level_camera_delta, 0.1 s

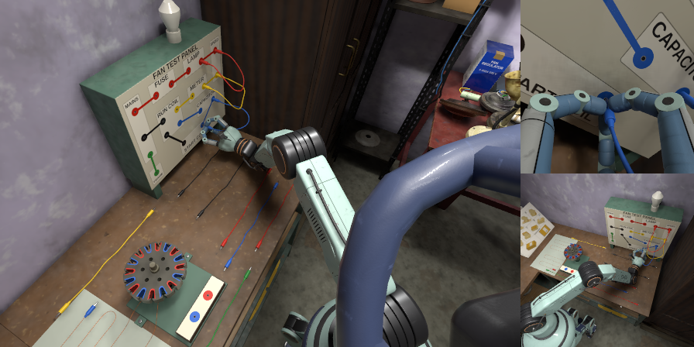R -166 721 810, -84 -7 53, 54 -16 83, 6, tips 0 -10 130, 11 4 132, -10 5 132. Base. Camera 852, 4 77 63, 100 -5 0

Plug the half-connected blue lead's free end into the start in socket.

R495500501500500500494t500506496i486494490m514493490 B500500500
